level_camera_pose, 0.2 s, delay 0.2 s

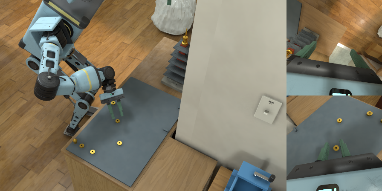R -98 1325 1029, 29 68 -68, -92 -1 -39, 34. L 172 1013 1580, 0 100 0, 29 0 96, 110. Base. Camera 2143, 2 75 66, 100 -2 0
R475831507529568432408499461034 L543753645500600500529500596110 B500500500

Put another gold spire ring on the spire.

R475836507
